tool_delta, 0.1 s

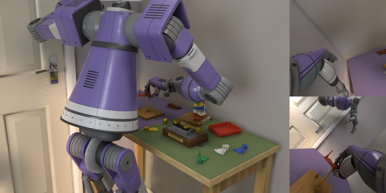R 27 511 1576, -39 78 49, -59 -62 51, 9, tips 16 31 125, 24 59 126, 6 52 125, -10 41 60. L -205 242 1741, 0 100 0, -55 0 -83, 96, tips 15 12 123, 21 -106 124, 4 -106 125, -13 -107 122. Base. Camera 1420, 0 32 95, 100 -1 0

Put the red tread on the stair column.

R501499503500500500491t501504499i499497499m500501500r500500500 L500500500 B500500500
